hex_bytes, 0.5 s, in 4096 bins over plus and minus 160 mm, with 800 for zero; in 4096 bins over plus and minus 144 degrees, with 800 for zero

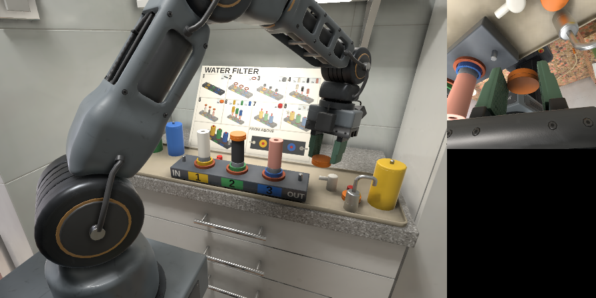R 222 244 518, -12 99 -12, 71 0 -70, 39. Camera 364, -1 40 91, 100 2 0

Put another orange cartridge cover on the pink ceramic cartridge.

6AA3E35C07FF80480BA59
